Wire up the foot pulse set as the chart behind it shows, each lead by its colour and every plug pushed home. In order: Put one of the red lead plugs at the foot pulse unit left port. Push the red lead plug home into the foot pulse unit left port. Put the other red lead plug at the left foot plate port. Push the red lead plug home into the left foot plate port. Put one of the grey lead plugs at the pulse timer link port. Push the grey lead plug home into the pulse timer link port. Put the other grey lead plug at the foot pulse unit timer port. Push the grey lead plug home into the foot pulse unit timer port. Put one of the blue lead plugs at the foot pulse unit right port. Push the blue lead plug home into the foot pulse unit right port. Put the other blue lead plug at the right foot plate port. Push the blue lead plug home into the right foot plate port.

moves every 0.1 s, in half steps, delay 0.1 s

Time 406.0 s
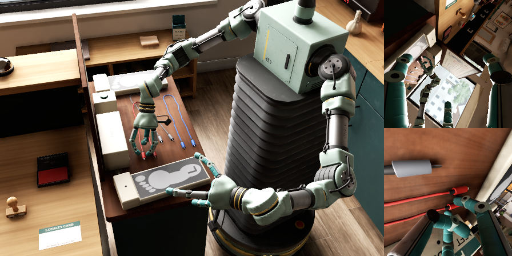C543 R467776514494581442492441419028t500529602i516510647m484510647e496733615 L510721433419528551442458431142t500582647i571459647m429459647e617721439

Ri486492492m514492492
Ri486494491m515495491
Ri485496491m516497491
Rm515499492
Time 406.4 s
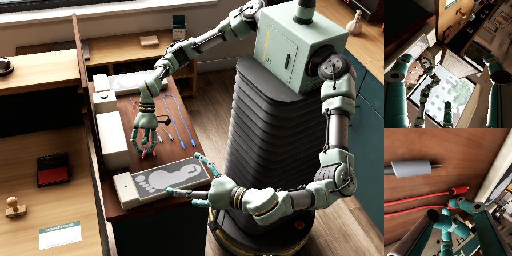C543 R467775514494581442492441419018t500529602i512503643m490501642e496733615 L510721433419528551442458431142t500582647i571459647m429459647e617721439

Rt500499498
hold
Rt500499498
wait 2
R505480504500504500500
R514462505500510500500
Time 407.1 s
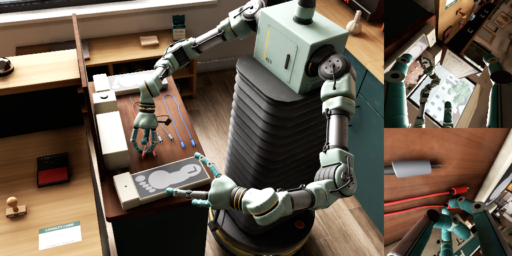C543 R467775514494581442492441419018t500528600i512503643m490502642e496733615 L510721433419528551442458431142t500582647i571459647m429459647e617721439

R528446504500526500500
R542444506502542499500
R551454505503558498500
R552464503503568498500
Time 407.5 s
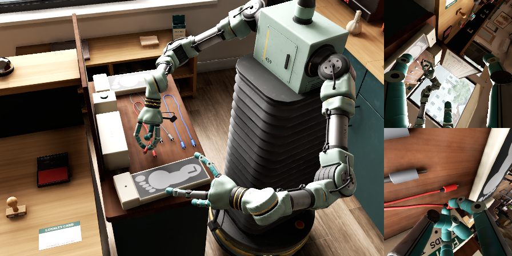C543 R471769515486581444480442421017t500528600i512503643m490501642e495732616 L510721433419528551441458431142t500582647i571459647m429459647e617721439

R546476498502574499500
R536482495502576499500
R523490490502576499500
R510494487502576499500
